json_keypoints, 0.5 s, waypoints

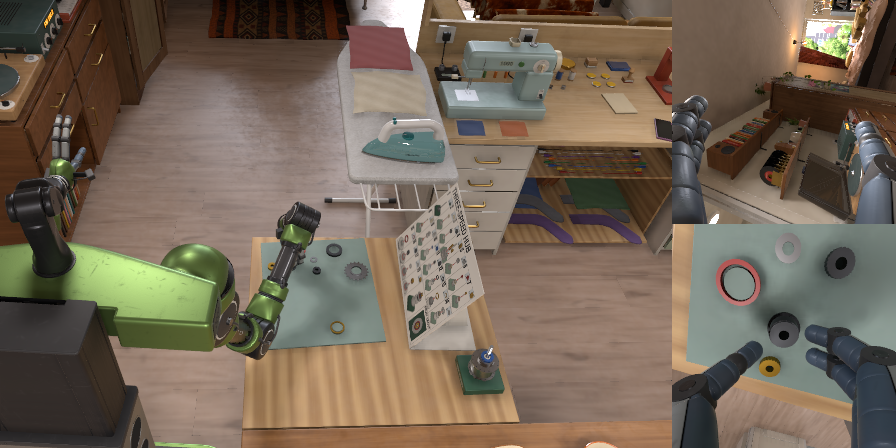R 598 -362 807, -1 0 -100, -83 -55 1, 38, tips 0 -28 145, 12 27 147, -12 27 146. L 643 221 1176, 95 0 32, 32 0 -95, 126, tips 0 75 145, 12 -74 147, -12 -74 147. Base. Camera -622 -440 2203, 70 -3 -71, 3 -100 7
{"right": {"points": [599.2, -362.5, 927.1, 622.3, -346.6, 806.9, 574.2, -378.4, 807.3], "thumb": [0.0, -28.0, 145.4], "index": [11.5, 26.7, 146.8], "middle": [-11.5, 26.8, 146.3]}, "left": {"points": [529.2, 220.7, 1137.2, 666.3, 220.6, 1106.4, 619.5, 220.6, 1244.8], "thumb": [0.0, 75.2, 145.4], "index": [11.5, -74.1, 146.5], "middle": [-11.5, -74.1, 146.5]}, "base": [0.0, 0.0, 0.000]}

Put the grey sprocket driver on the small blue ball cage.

{"right": {"points": [600.8, -363.7, 898.5, 624.8, -347.7, 778.5, 576.9, -379.8, 778.5], "thumb": [0.0, -27.6, 145.3], "index": [11.5, 26.8, 146.7], "middle": [-11.5, 26.9, 146.2]}, "left": {"points": [529.0, 220.5, 1137.3, 666.1, 220.4, 1106.5, 619.3, 220.6, 1244.9]}, "base": [-0.1, -0.2, 0.001]}
